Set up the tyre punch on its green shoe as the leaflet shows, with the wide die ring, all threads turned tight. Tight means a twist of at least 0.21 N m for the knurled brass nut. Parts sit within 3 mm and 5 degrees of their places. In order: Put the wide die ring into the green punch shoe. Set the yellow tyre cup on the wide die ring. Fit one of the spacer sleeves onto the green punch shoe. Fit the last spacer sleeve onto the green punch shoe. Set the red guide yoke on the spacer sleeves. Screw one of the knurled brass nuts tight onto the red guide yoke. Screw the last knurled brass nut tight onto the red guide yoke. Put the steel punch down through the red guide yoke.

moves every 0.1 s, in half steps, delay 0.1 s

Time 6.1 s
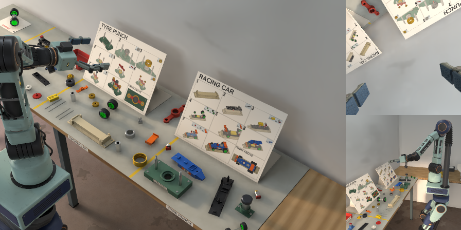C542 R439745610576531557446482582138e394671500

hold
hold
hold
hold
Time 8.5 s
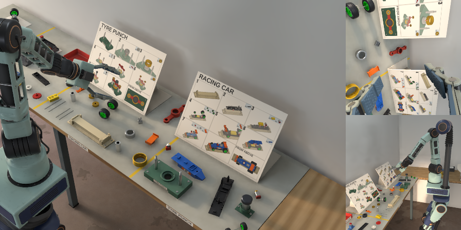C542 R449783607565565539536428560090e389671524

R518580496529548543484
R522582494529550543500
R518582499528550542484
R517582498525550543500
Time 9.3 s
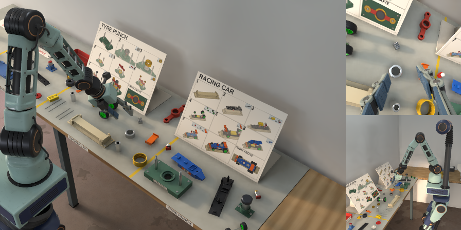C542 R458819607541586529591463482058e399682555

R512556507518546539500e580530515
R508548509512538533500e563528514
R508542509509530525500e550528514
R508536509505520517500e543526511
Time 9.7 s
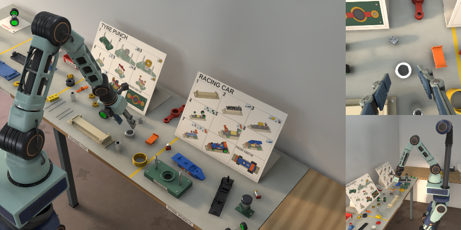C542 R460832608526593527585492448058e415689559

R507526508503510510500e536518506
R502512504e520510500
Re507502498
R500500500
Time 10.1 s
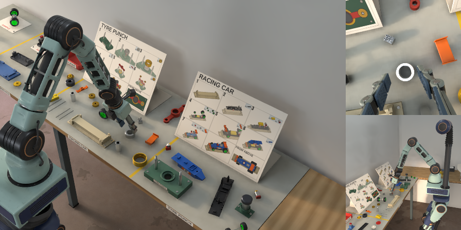C542 R462838609520594527580500439058e422693561

hold
hold
R506516499
R510530500
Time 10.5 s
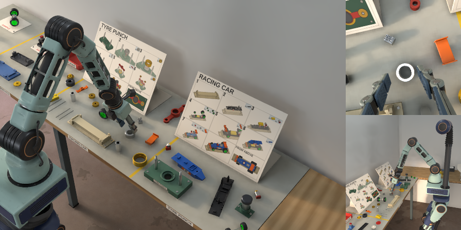C542 R462838610521594527580500440058e422693561

R510534503502500501500
R505528507503500500474
R503516505
R502506501500500500500
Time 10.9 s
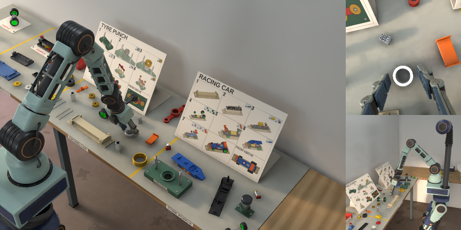C542 R464845610521594528580500440055e431698560

hold
R500500500
hold
hold
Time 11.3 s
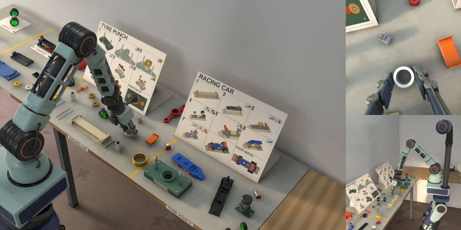C542 R464845610521594528580500440043e432699560

R500484500
R505466497
R520452480500506500500
R538446464500514500500
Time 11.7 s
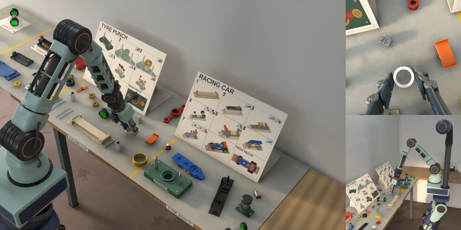C542 R465840610521594528579501439043e429696560

R554442451500520500500
R561442441500522500500e461470485
R565452437498524499500e478478483
R570462430498526499500e490488487
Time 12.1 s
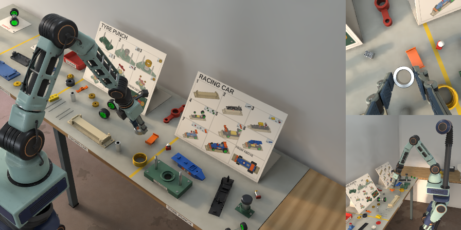C542 R477828598524594525569501428043e419689557

R574470428498526499500e501494488
R572478427500526500500e511498489
R572484422501526498500
R570488418500526497500
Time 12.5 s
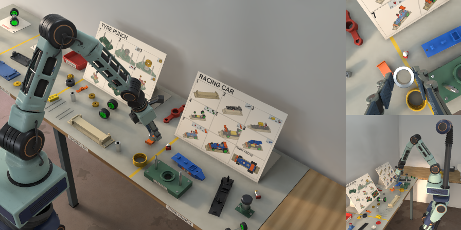C542 R493822582529594519554501416043e420687553

R565494414500526497500
R556502412498526499500
R536516412500522500500e537506473
R517530414500520500500e542504459
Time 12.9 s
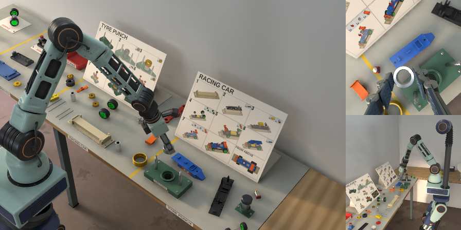C542 R506822563532594513537500407043e425688551

R497536429498516499500e536504460
R485536450499510502500e531504463
R487528472e525504471
R491520485499502502500e518504481
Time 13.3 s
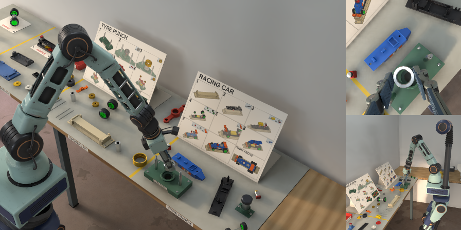C542 R505829549533594510527500404043e434689542

R495510493e509502492
Re501500498
hold
hold
R500518497
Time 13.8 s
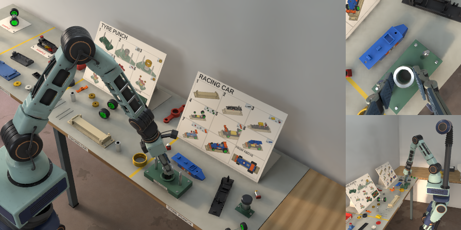C542 R504831548533594509526500404043e436690539

R499532494
R499530494
R500520497
R499518502
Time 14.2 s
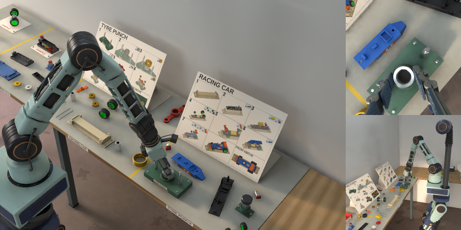C542 R504837547533594509526500404043e442692534

R499516502
R500508500501500498500
hold
R500504500502500501500
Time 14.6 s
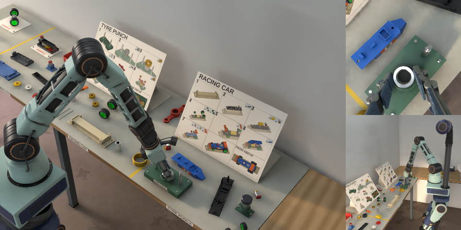C542 R504839548534594509526500404043e447694528

R500504500
hold
R500506500500500500511
hold
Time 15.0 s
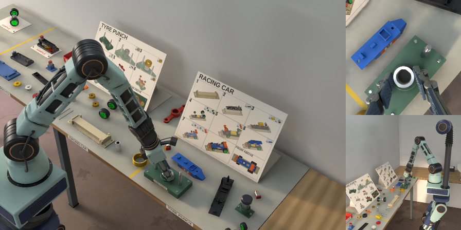C542 R504839548534594509526500404043e447694527

hold
hold
R500500500
R500486500
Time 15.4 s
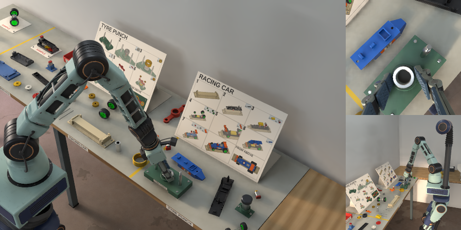C542 R504840547534594509526500403053e447694526

R500470503
R500458516502508501500
R505452529504518501500e431486601
R498442542504516501505
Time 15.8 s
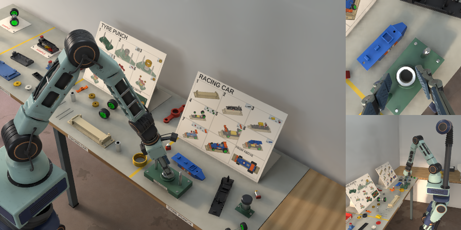C542 R504833550533594509522502403054e440691537

R481436541502506501500
R459438542499490502507
R440450534496476502500
R423470526495472503506
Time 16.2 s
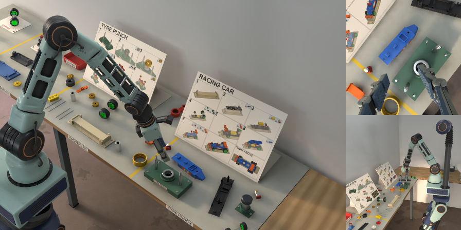C542 R498819559532594511523503403063e422686549

R409490525495474503500
R409516528495474503504e473480479
R423544531496472502500
R448558528498474503500
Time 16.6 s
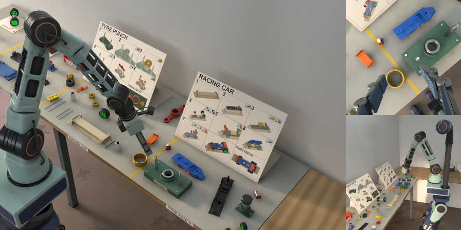C542 R480819565528595514543500409072e411680545

R473558522499476504500
R488554519500478503500
R496548515502482501500
R500540513502488501500
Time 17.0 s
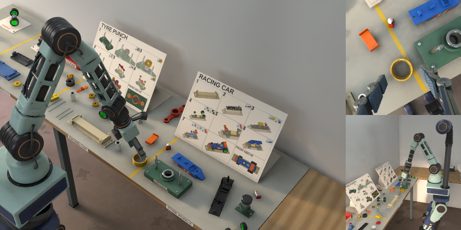C542 R474832569524596516558499418073e425683541

R503528510502492501500
hold
R502502501
hold
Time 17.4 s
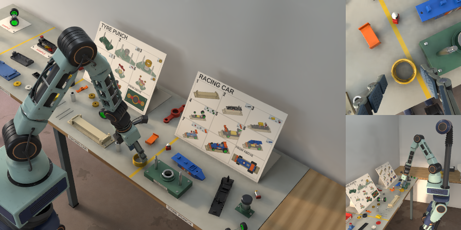C542 R474837571523596518562500421073e437688535

hold
hold
R503510500
R506524502
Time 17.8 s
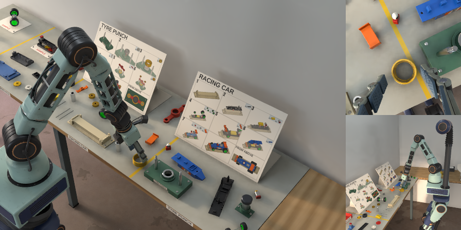C542 R474837571523596518562500421073e437688534

R508532503
R508534506
R506528505
R505520504500500500474
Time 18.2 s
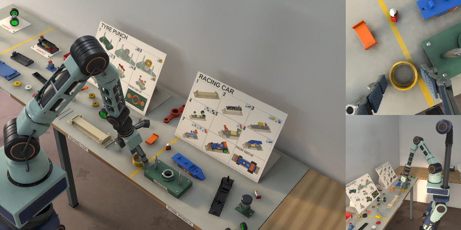C542 R476844572523596518561500421073e446694532

R503512502
hold
hold
R500500500
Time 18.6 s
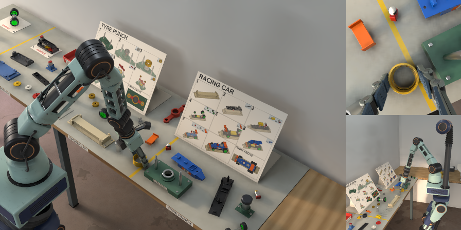C542 R476847572523596518562500421058e449697532

hold
hold
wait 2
R500482500
R501460498500502497500
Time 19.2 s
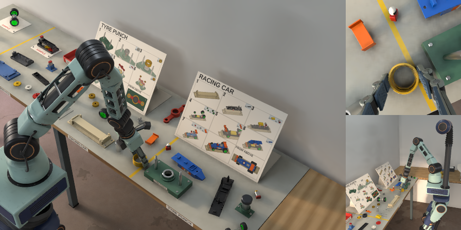C542 R476846572523596518561500421057e449697532

R501436496502508491500
R502420491504516485500e423442488
R508416483504522482500e416442487
R512422479502524481500e420452488
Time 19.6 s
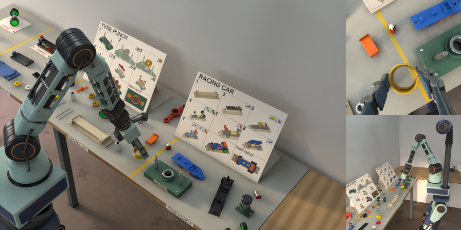C542 R477831571532593518554497416057e437687531

R521434470497524488500e428462497
R528442468495522493500e440472496
R533450468496520499500e461482482
R545460456498522503500
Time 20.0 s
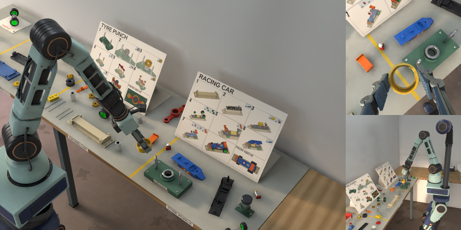C542 R482817564542590510539492408057e421678528

R556468448501526508500
R564490444503528512500
R571512442502530514500
R566538455503528512500
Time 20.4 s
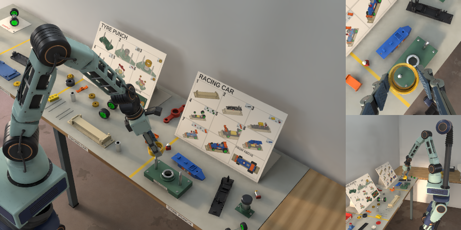C542 R494812553536593502520495402057e423678520

R549558473507526511500
R531564486505522507500
R515560497503514502500
R505544504503506500500
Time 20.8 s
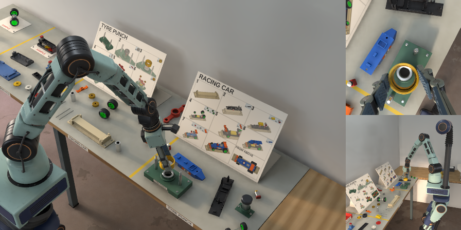C542 R504824547529596500502499400057e438686519

R500528503
R499516502
hold
hold
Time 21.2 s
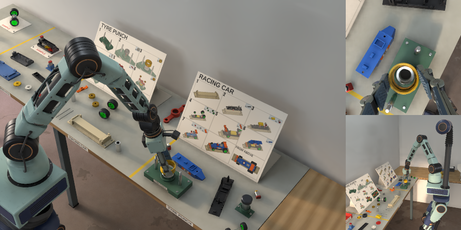C542 R504830548529596501501500400057e443690523

hold
R500516497
R501530496e518516509
R501528498e517516511
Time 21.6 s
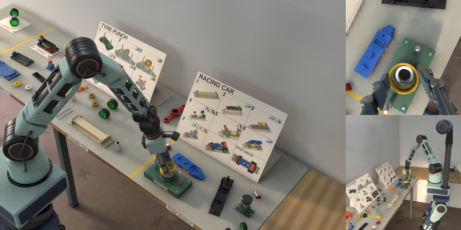C542 R504832547529596500501500400057e443690524

R500520500e512512514
R500522500e511512519
R502524501e511514521
R500516500e506510515
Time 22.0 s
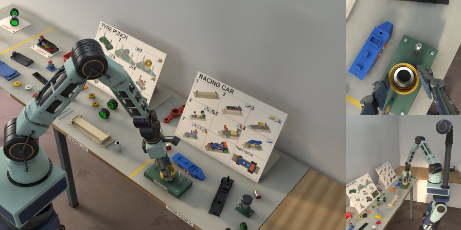C542 R505838547529596501501500400057e446693527

Re501504508
hold
hold
R500504500500500500511
